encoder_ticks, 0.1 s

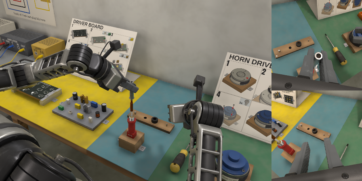R joints 29 47 -12 108 -104 67 -18, 529 -230 216, 60 58 -55, 69 -72 -1, 29. L joints 69 12 -62 107 -144 84 46, 500 -73 255, 65 -40 -65, -53 -85 0, 12. Torso joints 409. Base. Camera -53 -470 691, 69 48 -55, 57 -82 1
2380,2587,1917,3273,862,2813,1841,29,2828,2182,1345,3261,415,3009,2574,12,409,0,0,2048

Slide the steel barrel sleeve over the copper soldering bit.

2380,2587,1917,3273,862,2812,1841,29,2808,2189,1331,3263,396,2991,2577,0,409,0,0,2048
